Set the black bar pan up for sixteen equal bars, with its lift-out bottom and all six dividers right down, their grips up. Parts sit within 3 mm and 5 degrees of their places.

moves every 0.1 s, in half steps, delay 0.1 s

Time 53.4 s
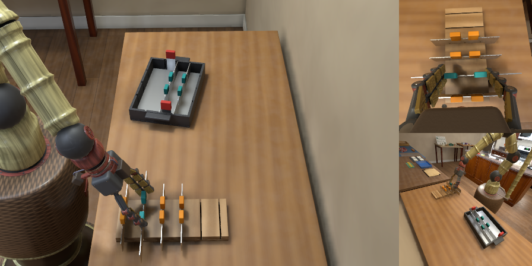C546 R459754439547588501501501400090e366626492

R499402517
R500414540500502500500
R501446571
R500474596500504500500
R500492609
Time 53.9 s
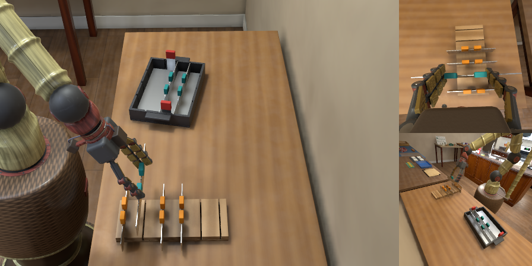C546 R459735450547588500499500400090e352622504

R500496611501504498500
R498500611502504499500
R498500611504504499500
R500500611504502499500
R500500611504502499500
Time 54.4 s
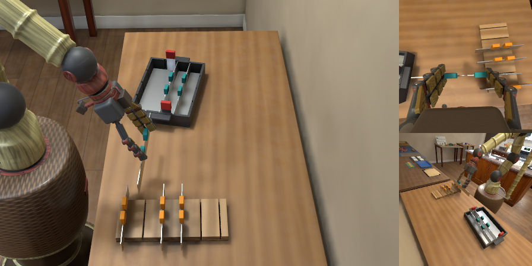C546 R459735480547588497493500400090e338622502

R499500613502504501500
R499500613
R501500613504502499500
R499502613504504499500
R499500613504504501500
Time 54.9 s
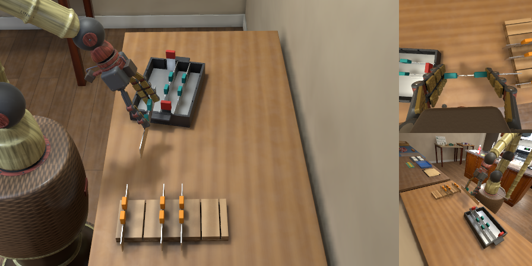C546 R459736510547588494489499401090e341622492

R499502613504502501500
R498502611502502501500
R498502611502504501500
R498502611502504501500
R498502609502504501500
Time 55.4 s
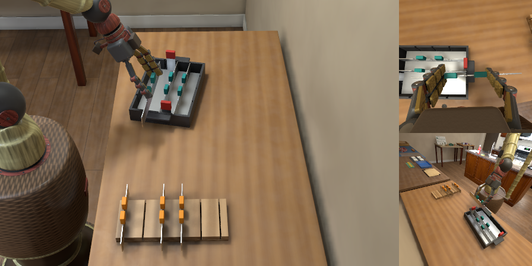C546 R459737541546588492484500401090e356622495

R499502607502504501500
R499502601
R498500576502502499500
R498498549
R498498521
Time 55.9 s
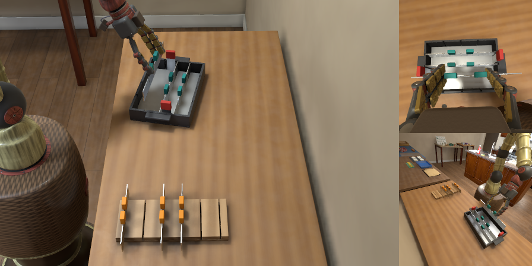C546 R459738566546589491481500402090e367623506

R499498502502500501500
hold
hold
hold
hold
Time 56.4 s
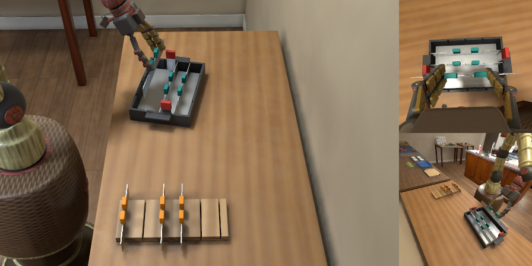C546 R459738568545589492481501402090e368623506

hold
hold
hold
R497508497
R497524497
R497542497
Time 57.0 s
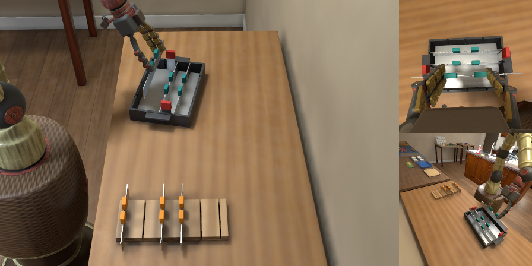C546 R459741568545589492481501402090e369624507

R497548497
R497540497
R497528497
R497520497
R497520497
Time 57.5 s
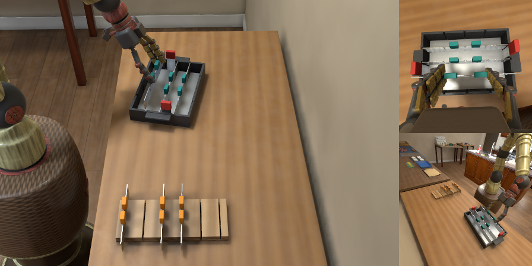C546 R459751568545589491481500402090e372626511

R498522499
R498526499
R498522501
R498516501
hold
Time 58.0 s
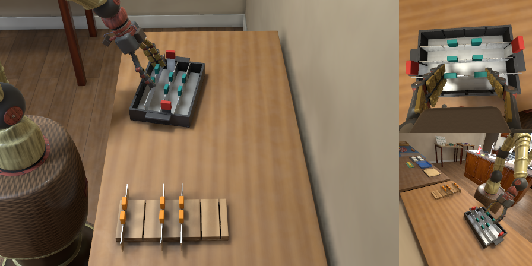C546 R459754567546588492481502402090e373627512

hold
R498516501
R498526501
R498536501
R498538501
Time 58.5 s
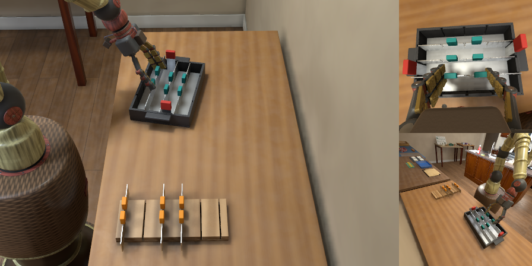C546 R459758567546588493480502402090e375628514

R498536501494498502500
R496532501
hold
R498520499499500502500
hold
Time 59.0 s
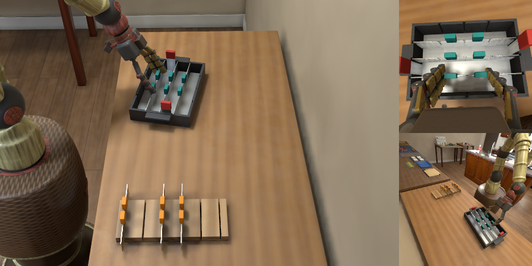C546 R459761568546588491481500402090e376630516

hold
R498510499501500502500
R498500499500500500514
R498498499
hold
hold
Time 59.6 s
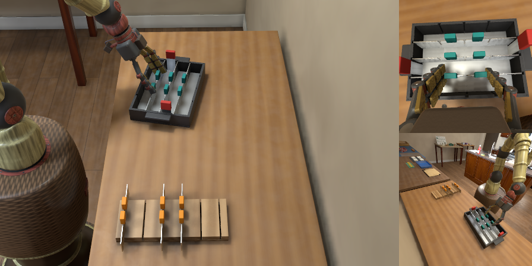C546 R459761568546588491481500402090e376630516

hold
hold
hold
hold
hold
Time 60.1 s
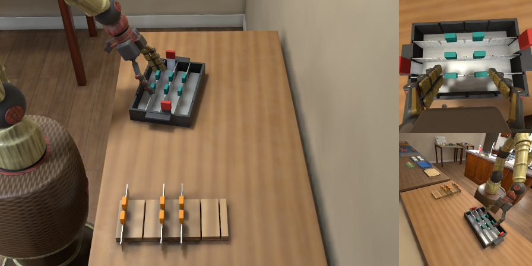C546 R459761568546588491481500402104e376630515

R499480498
R499458498
R499430496
R499412490500500500482
R503422463
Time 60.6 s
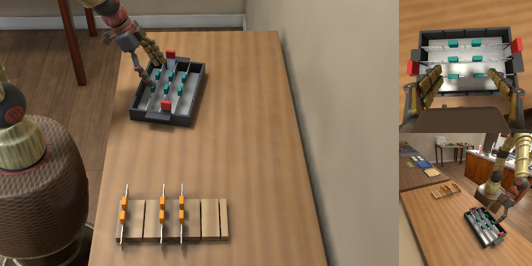C546 R459748567546588491481500402104e371626509

R509446434500498500500
R512472410500496500500
R514486395500496500500
R514494389498496501500
R514496389498496499500
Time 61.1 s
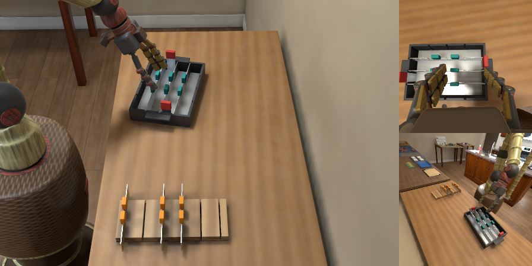C546 R463740543546589494485501401086e359623497

R514498389498496499500
R514496389498496501500
R514496389498496501500
R514498389
R514498387498498501500
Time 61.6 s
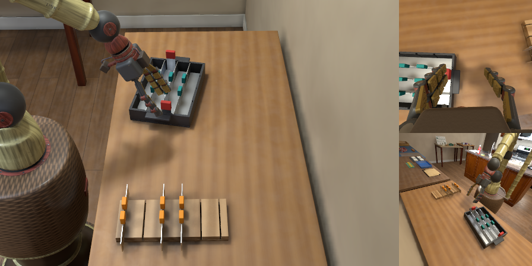C546 R467740514546589496489501401086e351621496

R514496387498496501500
R514496387498496499500
R514498387498496499500
R513498385498496501500
R515498385
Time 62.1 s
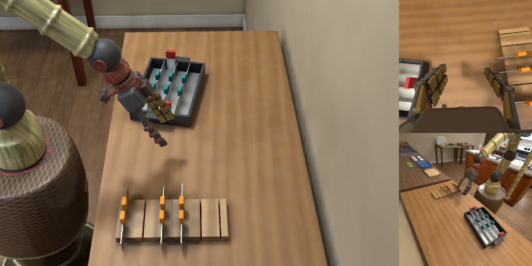C546 R471740484546589499495502400086e355619499

R513498385498498501500
R512500388496496501500
R514498387496496501500
R514500389498496501500
R513502392498496501500
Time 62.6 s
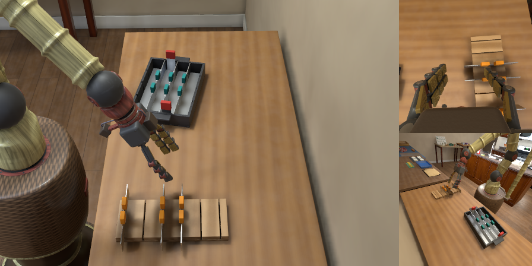C546 R476739454546589501499501400086e367621494

R511508400
R508516431498498501500
R503522463
R500516487
hold
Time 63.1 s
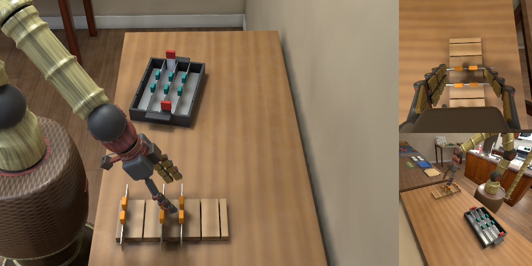C546 R479744438546589502502501400086e376623487

hold
hold
hold
R499496502
hold
hold
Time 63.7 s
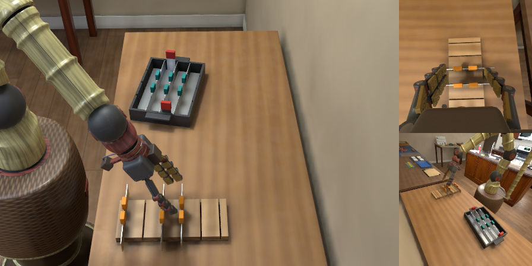C546 R479744438546589501501501400086e376623487

hold
R505510503
R511524503
R518540503501500502500
R521548502
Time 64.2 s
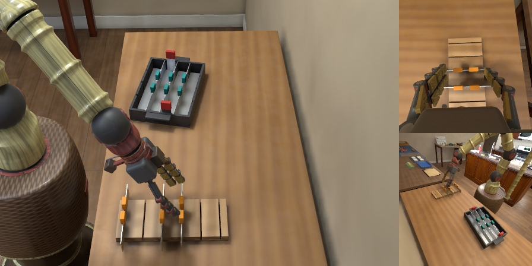C546 R481749439545589501501501400086e381625484

R520542502
R513526502
R503510503
hold
hold
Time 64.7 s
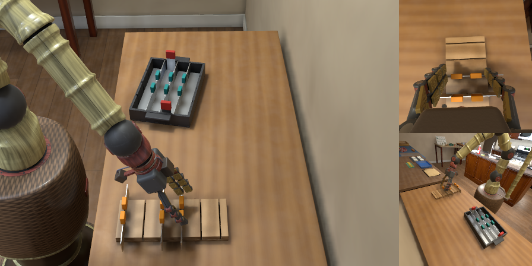C546 R485756439545589501501501400086e386628481

R498496501500500500471
hold
hold
hold
hold
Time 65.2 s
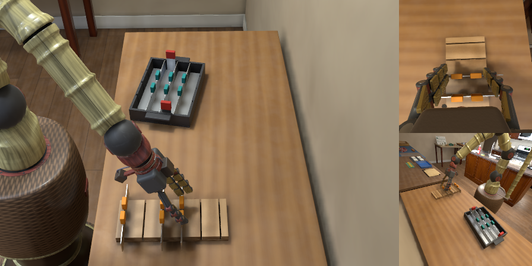C546 R485756439545589501501501400074e386628481

hold
hold
hold
hold
hold
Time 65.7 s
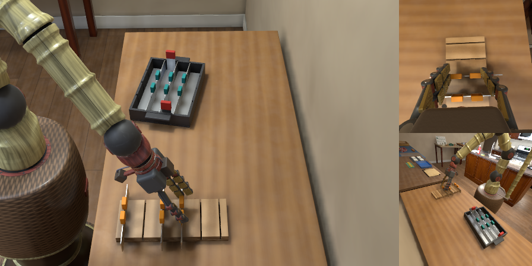C546 R485756439545589501501501400070e386628481

hold
hold
R498480501
R498458501
R498428501
R497408505
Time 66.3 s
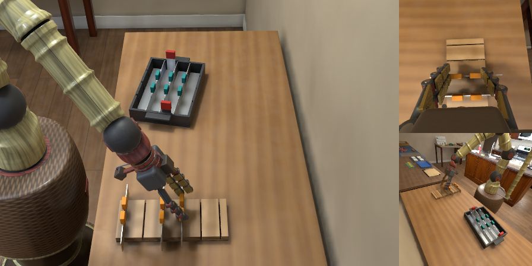C546 R485750439545589501501501400070e382625484

R496402520500496500500
R495414539500490500500
R494446571500480500500
R494476598500472500500
R492494611502470499500
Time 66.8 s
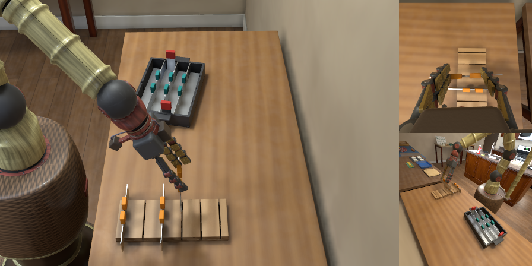C546 R484731450545589505512500401070e371621492

R491498614502468499500
R491500614502468499500
R491502614502468499500
R491500614502468499500
R491500614502468501500
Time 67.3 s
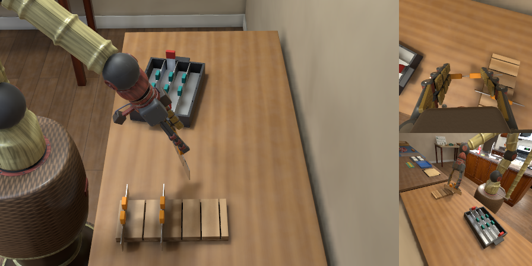C546 R482731481541589517539500408070e365620497

R490500612502468501500
R490502612502468499500
R490500612502468499500
R490500612502468499500
R490500612502468499500
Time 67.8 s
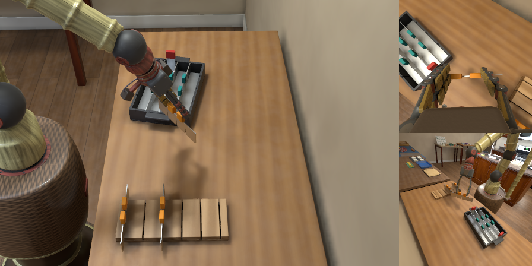C546 R479732511534590528564500423070e364620498

R490500612504468499500
R490500612504468501500
R490500612502468501500
R490500612502468499500
R490500612502468499500
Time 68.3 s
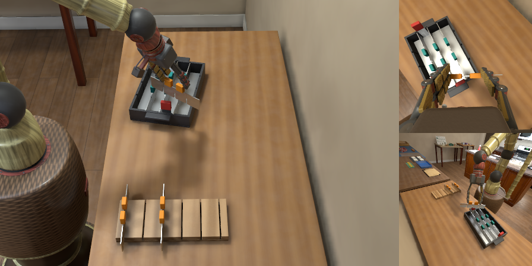C546 R476733545523590537585500447070e370621500

R490500610502468501500
R490500610502468501500
R492500609504468499500
R492500603504470499500
R492500578502478499500
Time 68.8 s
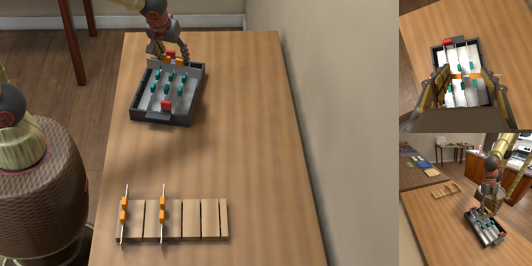C546 R474733572512590542596500472070e382623507

R494498548502486499500
R496496522
hold
R498496499502498499500
hold
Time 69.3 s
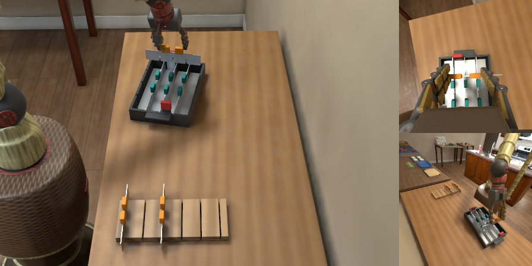C546 R473734581509590544598500480070e384624510

R498498499500500500500
hold
hold
hold
hold
R498496494
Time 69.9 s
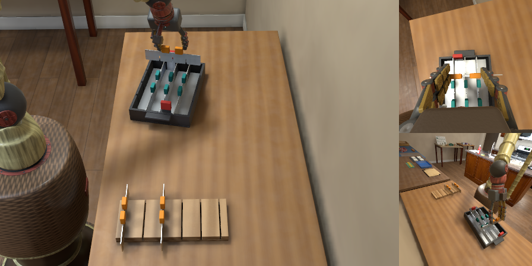C546 R473734581508590544598500481070e384624510

R498494494
hold
hold
hold
R497508503502500501500
R496520507
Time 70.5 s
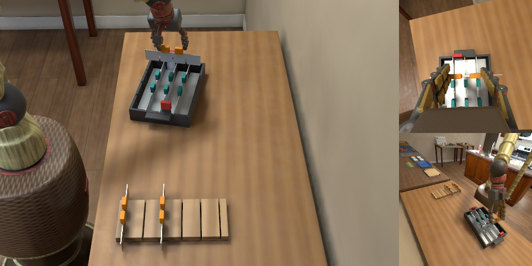C546 R473734581508589544598500481070e385624510

R495538506
R496548501
R497542497
R497526497
R497520497
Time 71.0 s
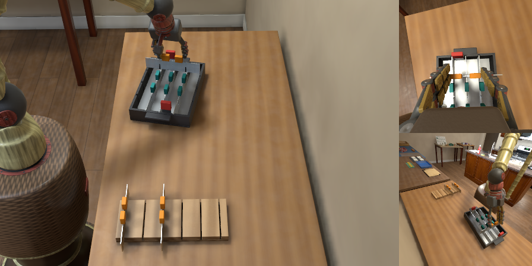C546 R473745583508589545598501481070e389627512

R498520499
R498522499
R497524497
R497520497
hold
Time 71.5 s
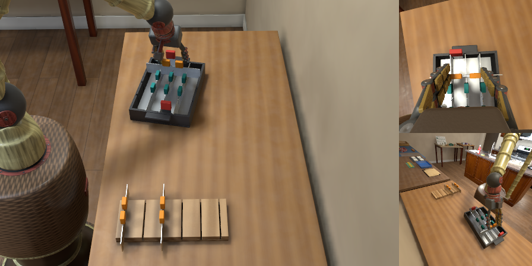C546 R473749582508589545598501480070e391628513

hold
hold
R496516499
R496526499
R496534499
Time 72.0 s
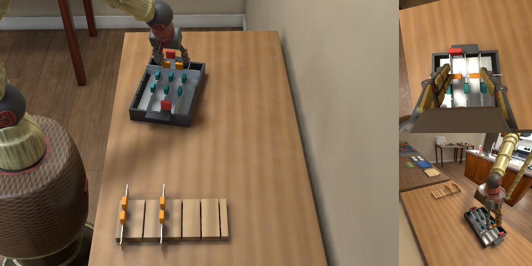C546 R473752583508589545598501481070e392629514

R498536499
R496534499
R495530497500500500500
R495520497
hold
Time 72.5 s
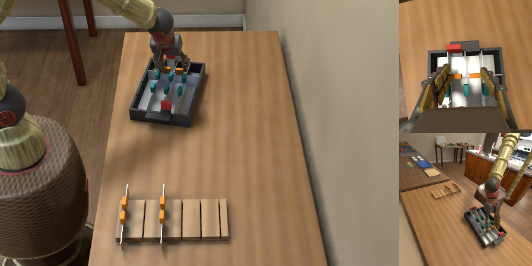C546 R473757583508589545598501481070e394631515

hold
R497506497
R499498496500500500514
R499496496
hold
hold
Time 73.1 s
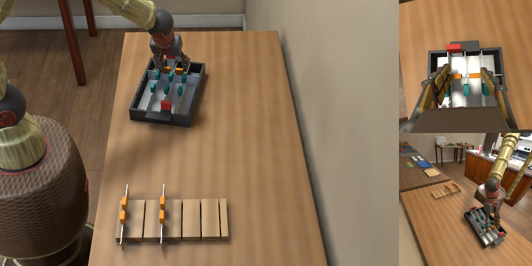C546 R473757583508589545598501481072e394630514

hold
hold
hold
R498496499
hold
hold
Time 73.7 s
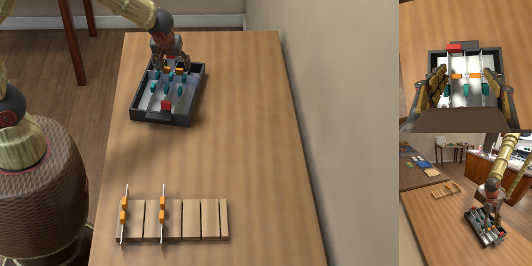C546 R473756582508589545598501481084e394630514

R499480498
R499460498
R498438494
R496430487500504500503
R495440457500512500500
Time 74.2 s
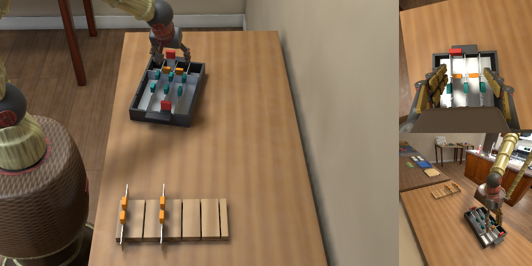C546 R473745581509589545598501480084e388627511

R494462426500520500500
R494480404501526502500
R493492394501528502500
R493498389500530500500
R493498387498530501500
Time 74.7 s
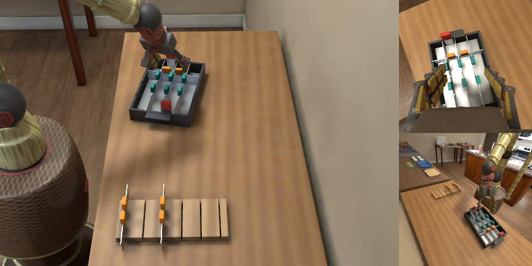C546 R472740557519588543590501457087e374623502

R491498388498530501500
R493500387498530501500
R493500387496530501500
R493498387496530501500
R491498388498532501500
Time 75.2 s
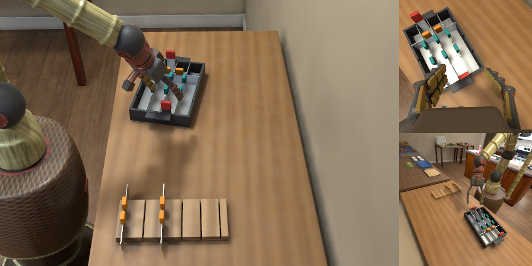C546 R471740527530588536575502434087e363622498

R491500388498532501500
R491500388498530501500
R493498387496530501500
R493498387496532501500
R493500387498532501500
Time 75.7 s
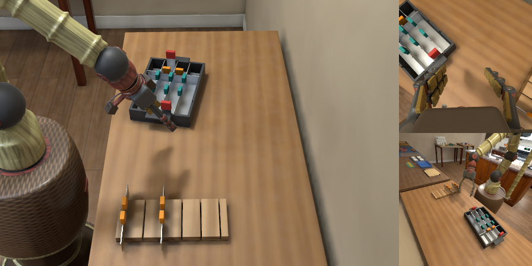C546 R469740497538589526554502416087e357622499

R491500388498530501500
R491500388496530501500
R493498387496532501500
R493498387498532501500
R493500387498532501500
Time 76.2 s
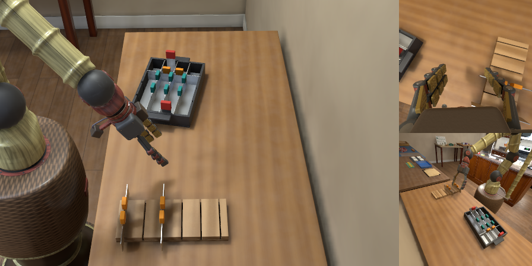C546 R468739467544589515528502404087e360622498

R491502388498532501500
R491502390496530501500
R492506398496528501500
R493516429498520501500
R495522462498512501500
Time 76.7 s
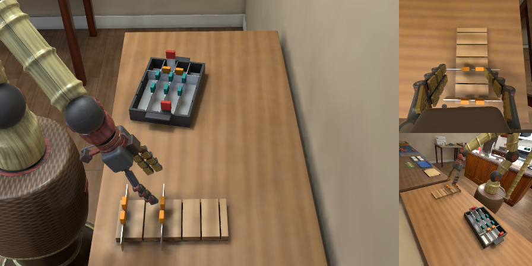C546 R466742440546589503503502400087e367622492

R498514486
hold
R498498501
hold
R500500500
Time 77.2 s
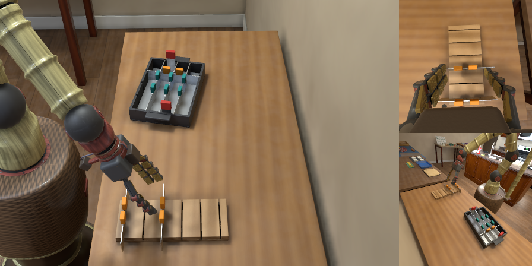C546 R466744438545589501501501400087e368623491

R504510501
R511522501
R519538500
R523548501499500498500
R520540502
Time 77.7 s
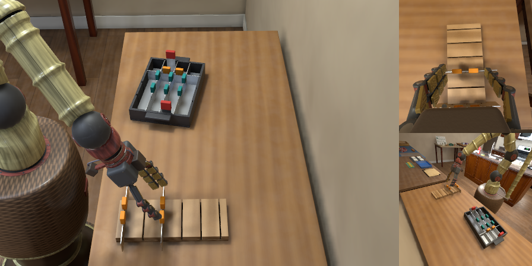C546 R470752438545589501501501400087e375625487

R511526501
R502510501
hold
hold
R498496501500500500470
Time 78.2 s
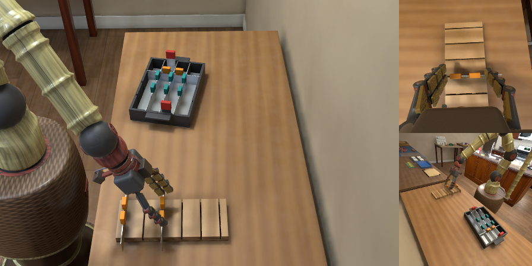C546 R472756438546589501501501400087e377627485

hold
hold
hold
hold
hold
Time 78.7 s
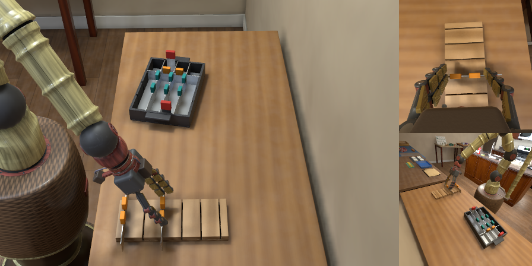C546 R472756438546589501501501400077e377627485

hold
hold
hold
hold
hold
